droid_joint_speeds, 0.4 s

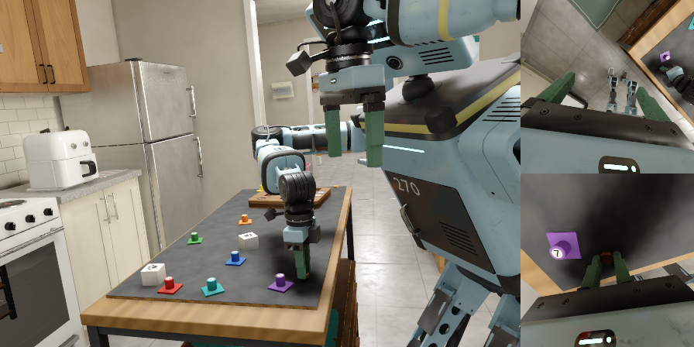R joints 119 22 -105 113 -93 76 131, 403 -50 866, 0 0 -100, -63 -78 0, 23. L joints -7 132 62 105 128 -97 50, 421 264 1188, 0 0 -100, 0 -100 0, 110. Torso joints 412. Base. Camera 691 778 1275, -23 -96 -18, -96 25 -10

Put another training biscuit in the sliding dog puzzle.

[0.04, 0.01, 0.03, 0.01, 0.05, 0.03, 0.00, 0.81, 0.00, 0.00, 0.00, 0.00, 0.00, 0.00, 0.00, 0.00, 0.000, 0.000, 0.000, 0.000]
